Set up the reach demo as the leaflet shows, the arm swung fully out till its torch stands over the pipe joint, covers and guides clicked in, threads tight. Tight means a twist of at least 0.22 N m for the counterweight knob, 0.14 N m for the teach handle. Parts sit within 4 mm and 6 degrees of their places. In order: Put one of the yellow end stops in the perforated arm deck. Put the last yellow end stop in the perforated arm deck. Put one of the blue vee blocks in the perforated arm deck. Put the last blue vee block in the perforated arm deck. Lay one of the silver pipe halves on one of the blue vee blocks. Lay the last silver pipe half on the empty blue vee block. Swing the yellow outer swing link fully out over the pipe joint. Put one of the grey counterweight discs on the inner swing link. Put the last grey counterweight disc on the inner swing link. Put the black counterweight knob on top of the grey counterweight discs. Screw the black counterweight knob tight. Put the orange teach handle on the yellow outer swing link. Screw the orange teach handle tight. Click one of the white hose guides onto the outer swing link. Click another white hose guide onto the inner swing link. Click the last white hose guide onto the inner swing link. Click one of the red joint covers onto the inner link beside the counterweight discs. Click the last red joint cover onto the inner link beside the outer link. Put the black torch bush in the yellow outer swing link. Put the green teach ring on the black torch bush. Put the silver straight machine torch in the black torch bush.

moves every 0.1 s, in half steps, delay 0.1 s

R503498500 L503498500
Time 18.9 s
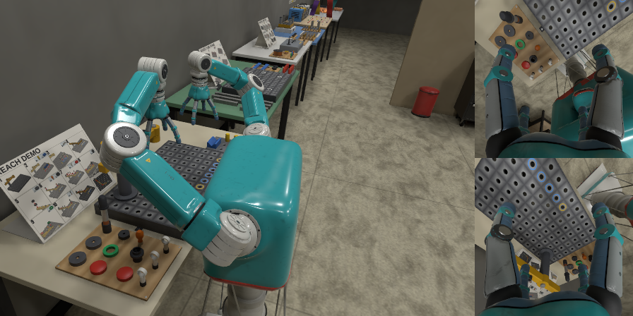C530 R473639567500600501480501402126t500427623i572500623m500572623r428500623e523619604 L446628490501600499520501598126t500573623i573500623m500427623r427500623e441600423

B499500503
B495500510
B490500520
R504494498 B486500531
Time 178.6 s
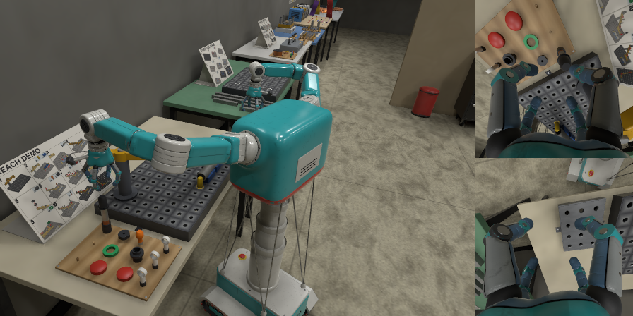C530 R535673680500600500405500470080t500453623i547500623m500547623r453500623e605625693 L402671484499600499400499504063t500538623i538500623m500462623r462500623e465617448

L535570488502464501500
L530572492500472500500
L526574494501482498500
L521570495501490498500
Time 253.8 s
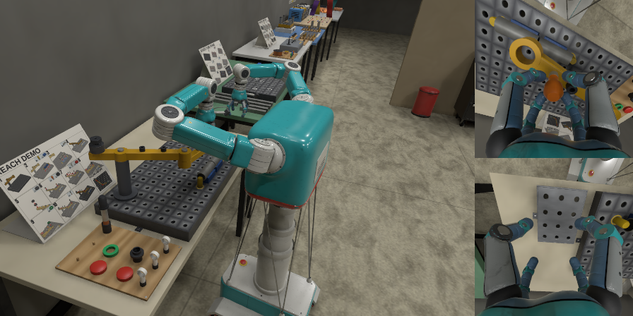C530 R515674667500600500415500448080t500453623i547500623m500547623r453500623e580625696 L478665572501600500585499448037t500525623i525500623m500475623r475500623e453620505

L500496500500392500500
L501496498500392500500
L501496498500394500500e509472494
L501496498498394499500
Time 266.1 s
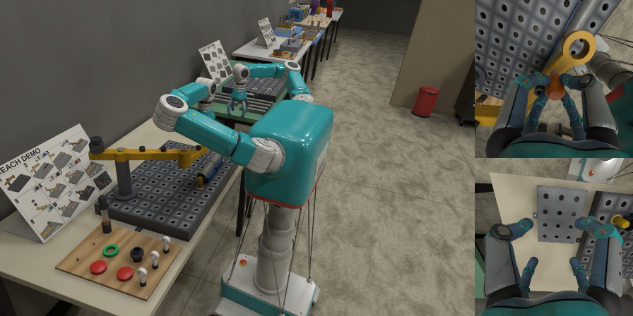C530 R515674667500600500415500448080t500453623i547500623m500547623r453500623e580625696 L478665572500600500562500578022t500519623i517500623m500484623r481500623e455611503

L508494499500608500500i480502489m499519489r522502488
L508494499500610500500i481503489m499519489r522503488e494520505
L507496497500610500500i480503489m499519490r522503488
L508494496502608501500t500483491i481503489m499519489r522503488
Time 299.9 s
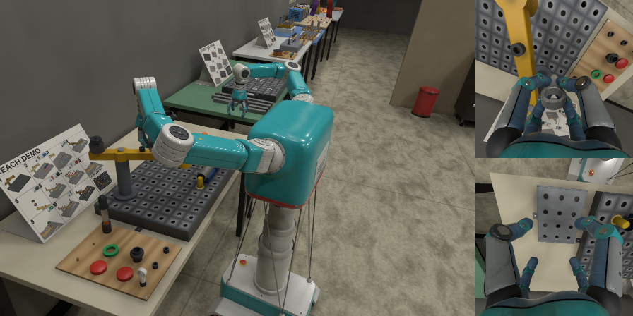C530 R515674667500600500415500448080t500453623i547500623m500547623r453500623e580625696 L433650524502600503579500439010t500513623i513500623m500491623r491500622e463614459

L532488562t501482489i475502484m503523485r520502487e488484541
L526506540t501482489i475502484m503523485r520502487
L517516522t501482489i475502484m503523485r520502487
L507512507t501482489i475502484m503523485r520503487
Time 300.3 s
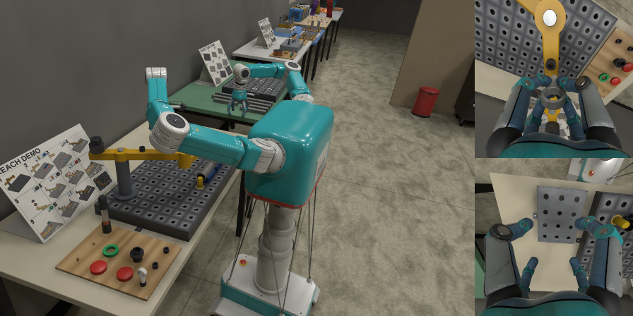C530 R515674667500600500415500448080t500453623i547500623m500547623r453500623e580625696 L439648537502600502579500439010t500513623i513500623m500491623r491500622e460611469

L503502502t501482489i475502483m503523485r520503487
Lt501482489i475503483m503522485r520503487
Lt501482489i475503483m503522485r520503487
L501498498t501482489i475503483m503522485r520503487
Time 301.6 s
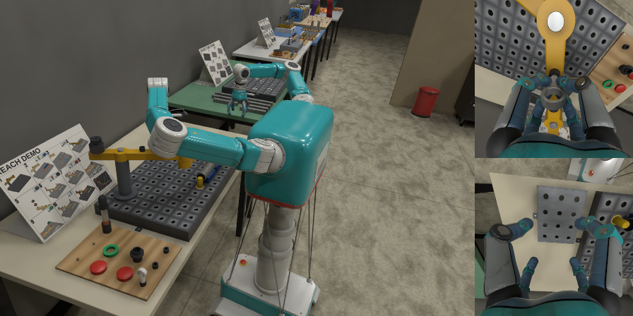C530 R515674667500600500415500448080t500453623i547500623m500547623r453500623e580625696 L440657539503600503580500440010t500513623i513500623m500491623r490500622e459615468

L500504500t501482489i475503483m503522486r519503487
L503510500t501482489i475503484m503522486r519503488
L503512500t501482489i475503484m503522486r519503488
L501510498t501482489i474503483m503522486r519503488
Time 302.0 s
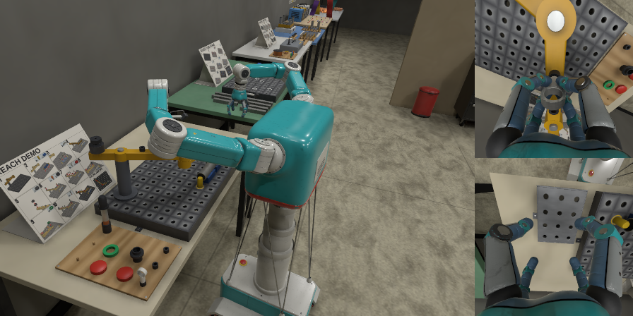C530 R515674667500600500415500448080t500453623i547500623m500547623r453500623e580625696 L440659539503600503580499440010t500513623i513500623m500491623r491500622e459616468

L500506500t501482489i475503483m503522486r519503488
Lt501482489i475503484m503522486r519503488
Lt501482489i475503484m504522486r519503488
Lt501482489i475503484m504522486r519503488
Lt501482489i475503484m504521486r519503488
L500498500t501482489i475503484m504521487r519503489
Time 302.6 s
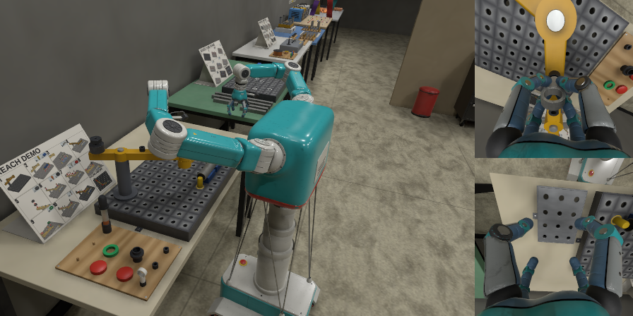C530 R515674667500600500415500448080t500453623i547500623m500547623r453500623e580625696 L440659539503600504580500440009t500513623i513500623m500491623r491500622e459616468

L500492500t501482489i475503484m504521487r519503489
Lt501482489i475503484m504521487r519503488
Lt501482489i474503483m504521487r519503488
Lt501482489i474503483m504521487r519503488
Lt501482489i474503483m504521487r519503488
Lt501486492i480502488m502516490r514502491
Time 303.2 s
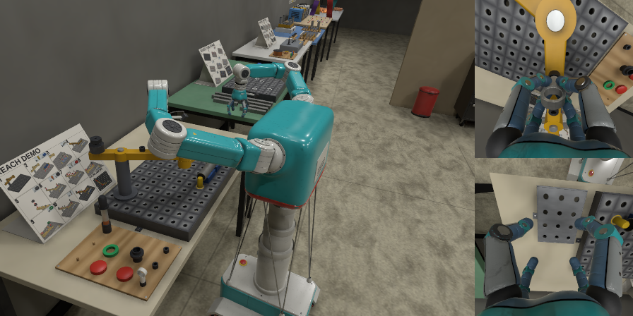C530 R515674667500600500415500448080t500453623i547500623m500547623r453500623e580625696 L440659539503600503580499440010t500513623i513500623m500491623r490500623e458616468

L501494498t500495498i493501497m501506498r505501498
Lt500501500i501500500m500499500r499500500
Lt500502500i502500500m500498500r498500500
L501496498t500503499i503500499m500497499r497500499
Lt500504499i503500499m500496499r496500499
Lt500507500i507500500m500490500r491500501
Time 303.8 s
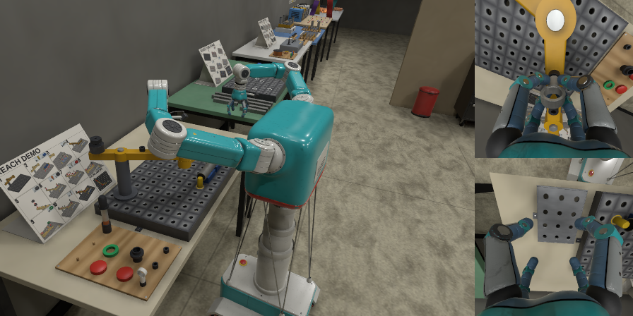C530 R515674667500600500415500448080t500453623i547500623m500547623r453500623e580625696 L440659539503600504580500440016t500517623i517500623m500488623r488500622e459616468

Lt500504500i505500500m500491500r491500501
Li503500500
L501486498t500504500i505500500m500493500r493500500
L503466500i504500500
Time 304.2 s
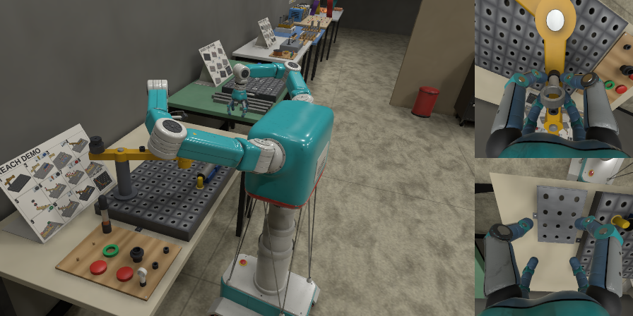C530 R515674667500600500415500448080t500453623i547500623m500547623r453500623e580625696 L440658539503600503580499440029t500522623i522500623m500479623r479500623e459616468

L503446500r496500500
L503430500
L503436485500498500500e511474498
L502456462500492500500e518482474
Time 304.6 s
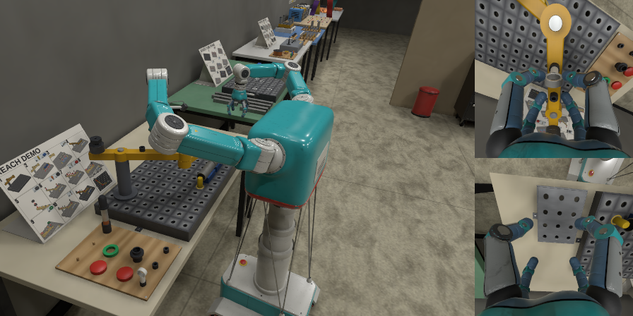C530 R515674667500600500415500448080t500453623i547500623m500547623r453500623e580625696 L440647539503600504580500440038t500525623i525500623m500475623r475500623e459613469

L502484435500484500500e525498447
L503512412498478499500e535508427
L505530399498474499500
L504540397497474500500
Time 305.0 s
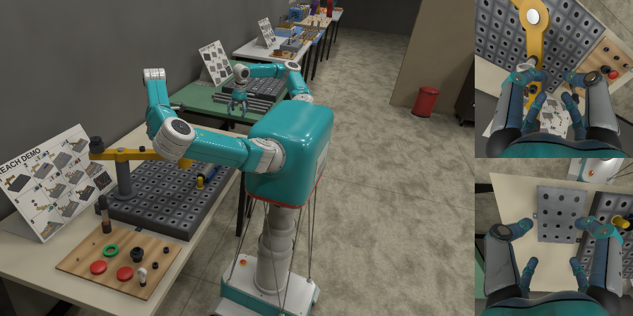C530 R515674667500600500415500448080t500453623i547500623m500547623r453500623e580625696 L441646524503600503587499451038t500525623i526500623m500474623r475500623e465611459

L503546399497474500500
L503550402498472499500
L503550402498472499500
L503552402499472502500
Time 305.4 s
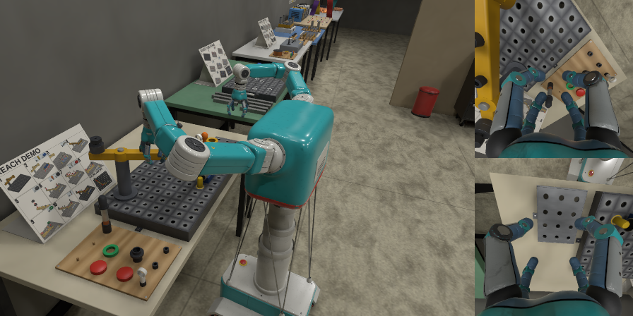C530 R515674667500600500415500448080t500453623i547500623m500547623r453500623e580625696 L441657502503600503595498470038t500525623i526500623m500474623r475500623e476616442

L504554405499472502500
L502554406498474499500
L502556406498474499500
L502558406497472500500
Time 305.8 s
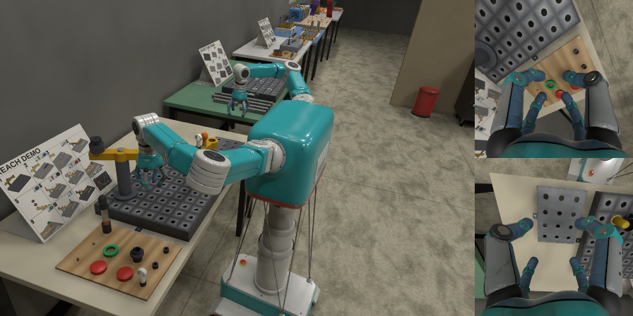C530 R515674667500600500415500448080t500453623i547500623m500547623r453500623e580625696 L441669482502600502599498490038t500525623i526500623m500474623r475500623e491618430

L502558406499472502500
L502558406499472502500
L504558407497474500500e539502486
L503560409497474500500e530504489
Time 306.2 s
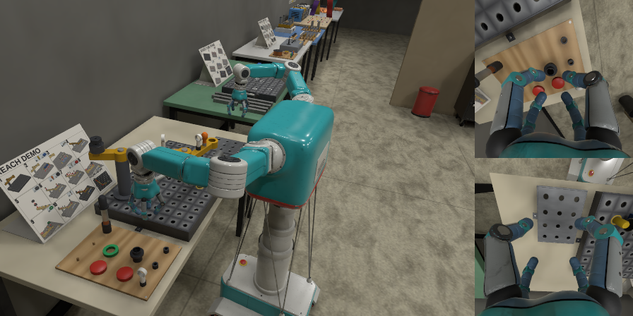C530 R515674667500600500415500448080t500453623i547500623m500547623r453500623e580625696 L442683461501600501599499511038t500525623i526500623m500474623r475500623e503617425

L501558412499472502500
L502558413499472502500
L504554422499474502500
L503546433499474502500
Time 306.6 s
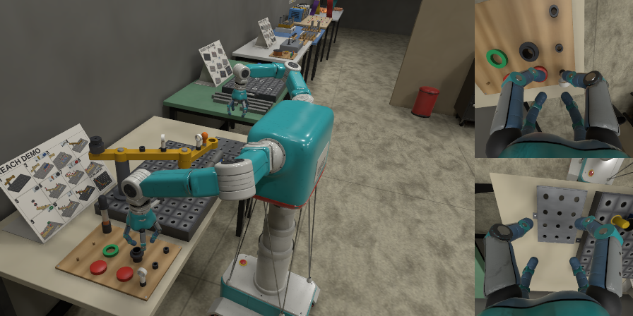C530 R515674667500600500415500448080t500453623i547500623m500547623r453500623e580625696 L442696443500600501595499531038t500525623i526500623m500474623r475500623e508618424

L501536450500478500500
L501528464500484500500
L501518478499492502500
L501508491
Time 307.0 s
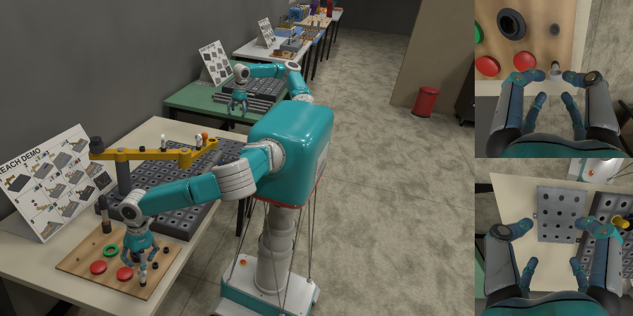C530 R515674667500600500415500448080t500453623i547500623m500547623r453500623e580625696 L443704433500600500590500544038t500525623i526500623m500474623r474500623e507618424

hold
L500496500500500500500
hold
L500506500500498500500
L501526498500496500500
L502546497500494500500
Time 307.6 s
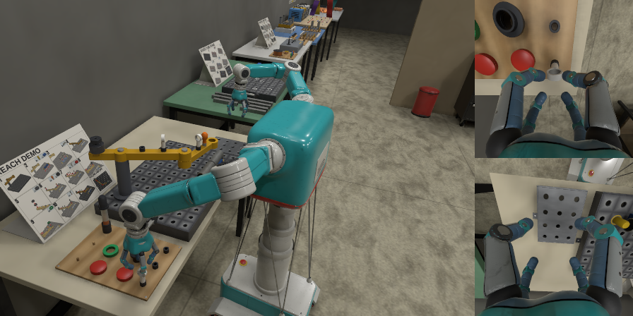C530 R515674667500600500415500448080t500453623i547500623m500547623r453500623e580625696 L442706432500600500589500545038t500525623i526500623m500474623r474500623e506618424

L501556498
L500552500
L501540498
L501524498
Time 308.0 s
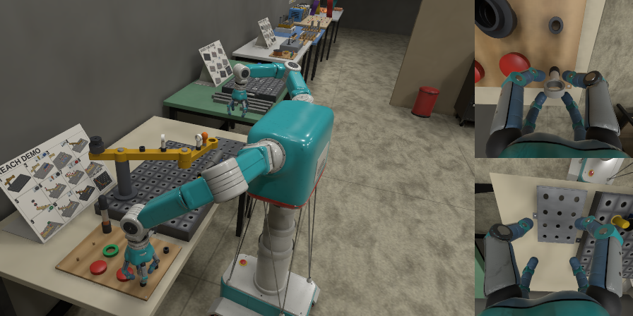C530 R515674667500600500415500448080t500453623i547500623m500547623r453500623e580625696 L443717432500600500588500547038t500525623i526500623m500474623r474500623e501620425

hold
hold
hold
L502496501t500495500i495500500m500505500r505500500
L503494502
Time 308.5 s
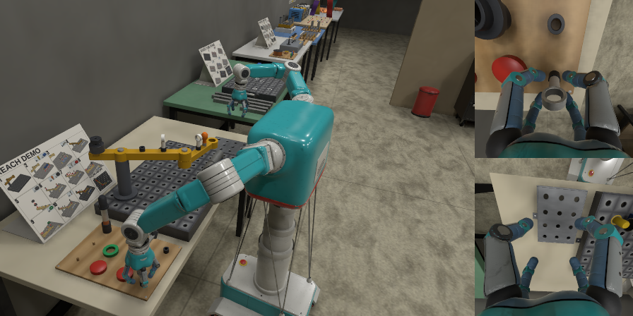C530 R515674667500600500415500448080t500453623i547500623m500547623r453500623e580625696 L443720432500600500588500547038t500525623i526500623m500474623r474500623e499621426

L503494502t500495500i495500500m500505500r505500500
Lt500495500i495500500m500505500r505500500
Lt500495500i495500500m500505500r505500500
Lt500495500i495500500m500505500r505500500
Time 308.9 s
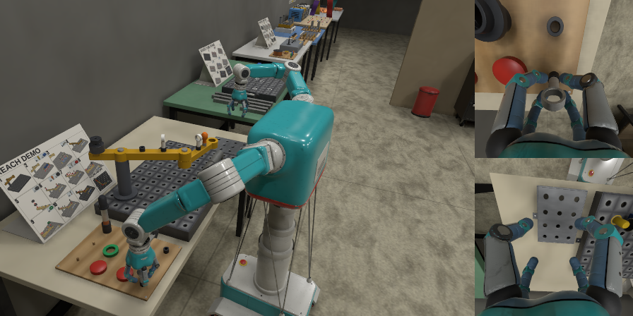C530 R515674667500600500415500448080t500453623i547500623m500547623r453500623e580625696 L443720432500600500588500547027t500519623i520500623m500480623r480500623e499621425

Lt500495500i495500500m500506500r505500500
Lt500495500i495500500m500506500r505500500
Lt500495500i495500500m500506500r506500500
Lt500501500i494500500r506500500
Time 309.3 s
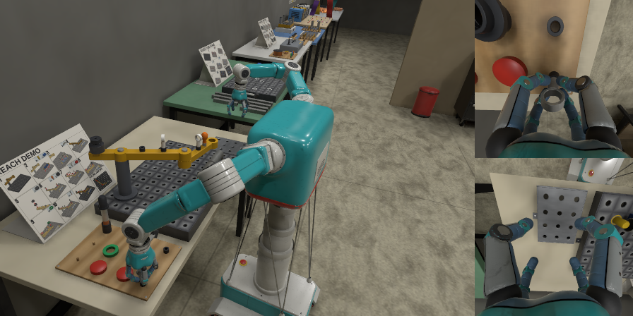C530 R515674667500600500415500448080t500453623i547500623m500547623r453500623e580625696 L443720432500600500588500547015t500513623i515500624m500486624r485500623e499621425

Lt500501499i499500499m500501499r504500499
Lt500492496i489500494m500511494r509500495
Lt500485493i480500488m500520488r518500488
Lt500482490i474500483m500526483r524500483
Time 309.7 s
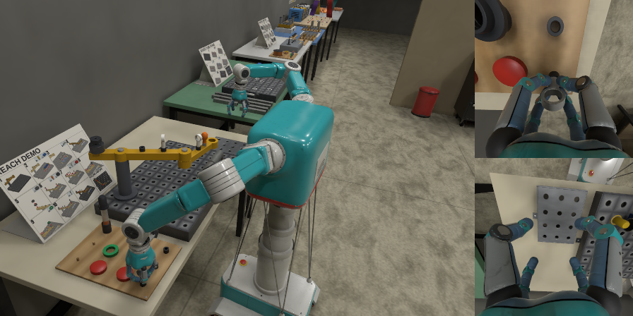C530 R515674667500600500415500448080t500453623i547500623m500547623r453500623e580625696 L443720432500600500588500547013t500513623i514500624m500487624r488500624e499621425

hold
Lr522500485
L500494500
L500488500
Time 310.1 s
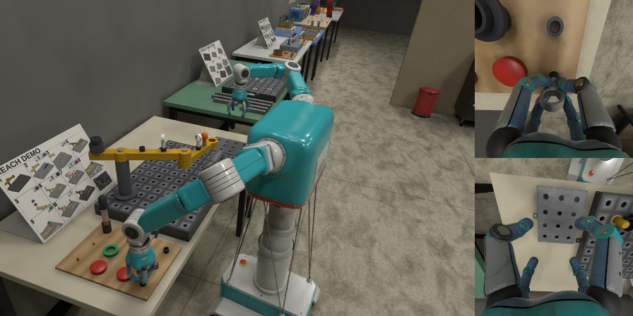C530 R515674667500600500415500448080t500453623i547500623m500547623r453500623e580625696 L443720432500600500588500547010t500511623i513500623m500488623r490500623e499621425

L500478500
L501468498
L501460498
L502460501
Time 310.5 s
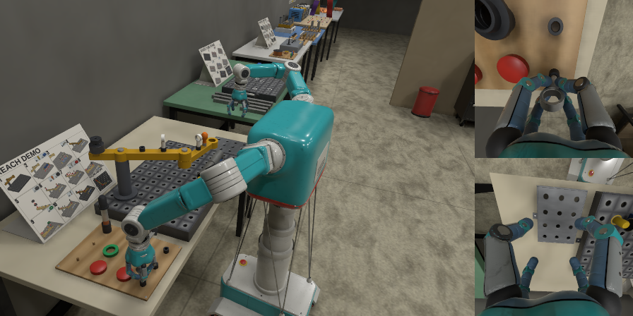C530 R515674667500600500415500448080t500453623i547500623m500547623r453500623e580625696 L443716432500600500588500547010t500511623i513500623m500488623r490500623e501620425

L502466501
L500480500
L500490500
hold
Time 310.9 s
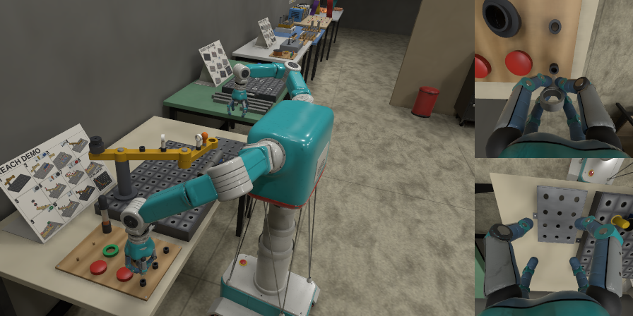C530 R515674667500600500415500448080t500453623i547500623m500547623r453500623e580625696 L443710432500600500588500547010t500511623i513500623m500488623r490500623e504618424

hold
L499488509500496500500i475499483r521499486
L497476518500490500500
L495466531500482500500e505504496
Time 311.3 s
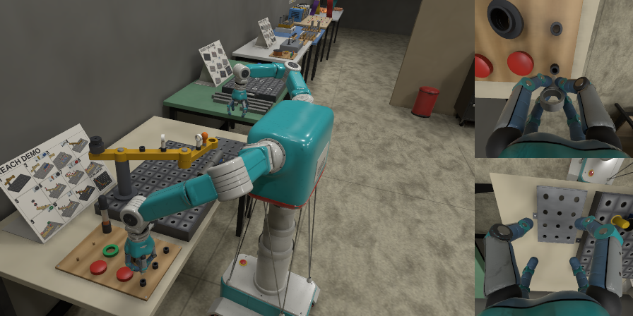C530 R515674667500600500415500448080t500453623i547500623m500547623r453500623e580625696 L443709433500600500587500549010t500511623i513500623m500488623r489500623e504618424

L493460541500474500500
L489454554500466500500
L489452561500462500500t500483490i475499483r521499486
L487448567500462500500i475499483r521499486
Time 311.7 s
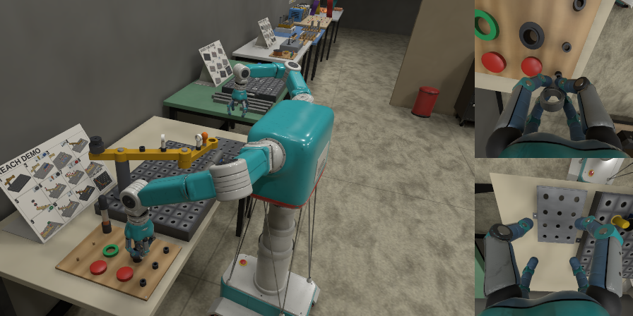C530 R515674667500600500415500448080t500453623i547500623m500547623r453500623e580625696 L441700443500600500575500566010t500511623i513500623m500488623r489500623e505618424

L486446568500462500500i475499484r521499487
L485446570500462500500i475499484r521498487
L486446571500462500500i475498484r521498487
L488448570502460501500i475498483m501525483r521498486
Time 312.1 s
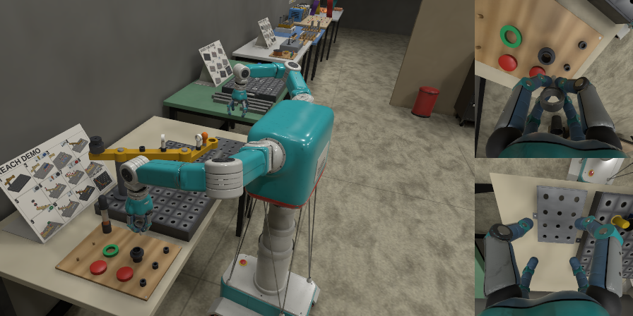C530 R515674667500600500415500448080t500453623i547500623m500547623r453500623e580625696 L437690458500600499554501584010t500511623i513500623m500488623r489500623e501618426

L488448570502460501500i475498483m501525483r521498486
L486448571500462500500i475498484r521498487
L486448571500462500500i475498484r521498487
L485450570500462500500i475498484r521498487
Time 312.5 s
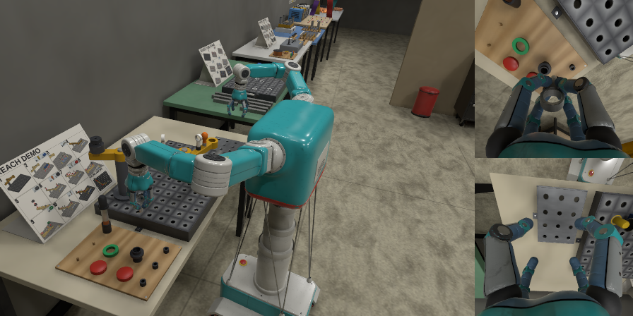C530 R515674667500600500415500448080t500453623i547500623m500547623r453500623e580625696 L434679473500600499528501596010t500511623i513500623m500488623r489500623e493619429

L486450571502462501500i475498484r521498487
L486450571502460501500i475498484r521498487
L486450571500460500500i475498484r521498487
L485450573500462500500i475498484r521498487
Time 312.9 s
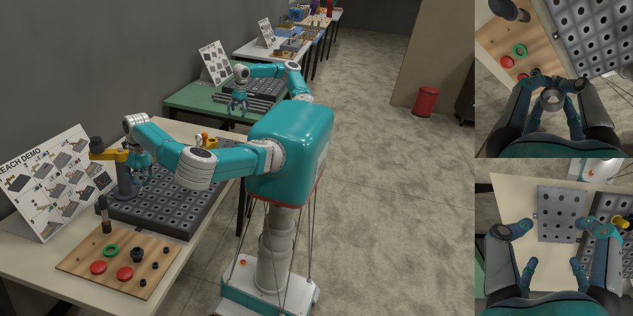C530 R515674667500600500415500448080t500453623i547500623m500547623r453500623e580625696 L431669489500600499499501600010t500511623i513500623m500488623r489500623e482619435

L487452574502462501500i475498484r521498487e453488550
L487452574502462501500i475498484r521497487e456480555
L487452574500462500500t500483489i475497483m501525483r521497487e456484559
L485456573500462500500i475497483m501525483r521497487e456488562
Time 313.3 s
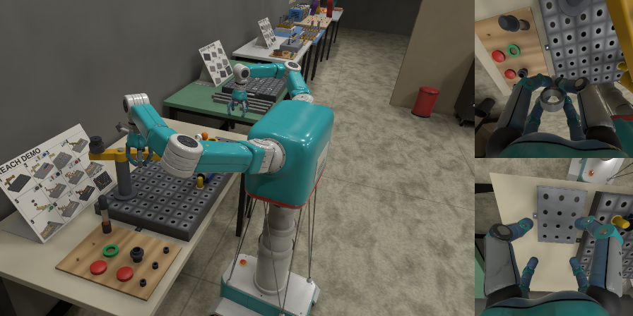C530 R515674667500600500415500448080t500453623i547500623m500547623r453500623e580625696 L428659505500600499471501596010t500511623i513500623m500488623r489500623e472616446

L485458573500462500500i475497483m501525483r520497487e461484566
L486460576500460503500i475497483m501525483r520497487
L487462577500460503500i475497484m501525483r520497487
L488470570500462500500i475497484m501525483r520497487
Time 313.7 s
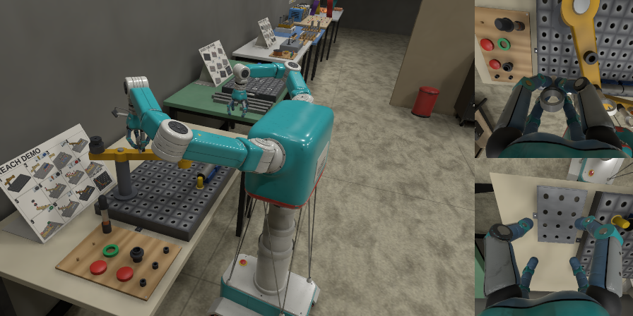C530 R515674667500600500415500448080t500453623i547500623m500547623r453500623e580625696 L424651521499600498444501583010t500511622i513500623m500488623r489500623e463613460

L488478562500464500500i475497483m501525483r520497487
L491490555500466503500i475497483m501525483r520497487
L492498546500470503500i475497483m501525483r520497487
L496508529502478501500i475497484m501525483r520497487
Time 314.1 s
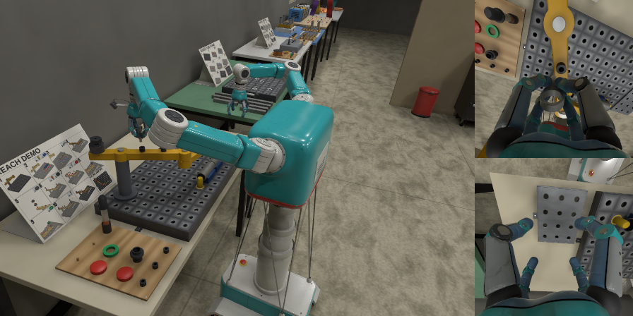C530 R515674667500600500415500448080t500453623i547500623m500547623r453500623e580625696 L422648534499600498425501566010t500511622i513500623m500488623r489500623e459611474

L498514516500486500500i475497484m501525483r520496487
L499510504i475497484m501525483r520496488
Li475496484m501525483r520496488
Li475496484m501525483r520496488
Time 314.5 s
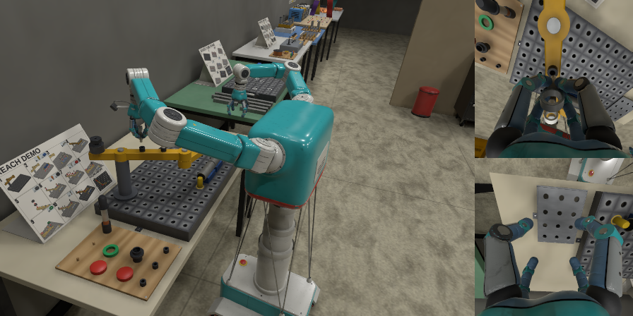C530 R515674667500600500415500448080t500453623i547500623m500547623r453500623e580625696 L421651538500600497419501559010t500511622i513500623m500488623r489500623e457611478

Li475496484m501525483r520496488
Li475496484m501525483r520496488
Li475496484m501525483r520496488
L504506498i475496484m501525483r520496488
L507520497500500497500i475496484m501525483r520496488
L507526497499502494500i475496484m501525483r520496488
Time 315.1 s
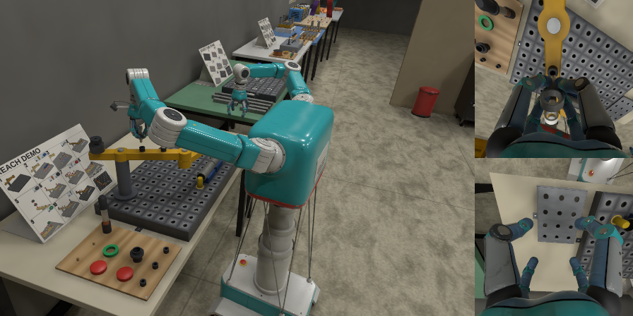C530 R515674667500600500415500448080t500453623i547500623m500547623r453500623e580625696 L421651537499600497419501559010t500511622i513500623m500488623r489500623e457612477

L504524498i475496484m501526483r520496488
L503516500i475496484m501526483r520496488
Li475496484m501526483r520496488
L503498500i475496484m501526483r520496488
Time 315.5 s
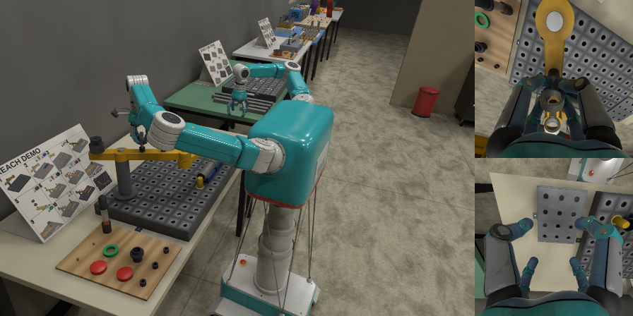C530 R515674667500600500415500448080t500453623i547500623m500547623r453500623e580625696 L422657537502600497420503560010t500511622i513500623m500488623r489500623e456614476

Li475496484m501526483r520496488
Li476496484m501526482r520496487
L503500500i476496484m501526482r520496487
L503506500i475496484m501526483r520496488
L501512498i476496484m501526482r519495488
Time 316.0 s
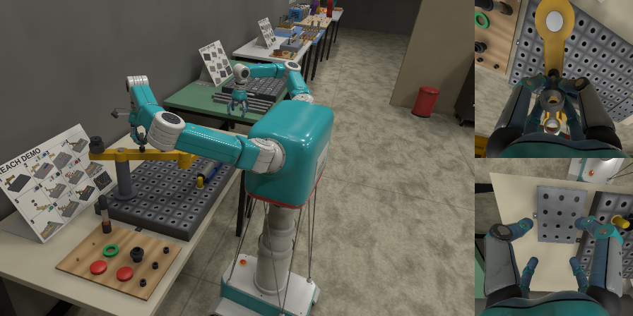C530 R515674667500600500415500448080t500453623i547500623m500547623r453500623e580625696 L422657537502600497420503560010t500511622i513500623m500488623r489500623e456614476

L501512498i476496484m501526482r519495488
L503508500i475496484m501526482r519495488
Li476496484m501525482r519495488
Li476496484m501525483r519495488
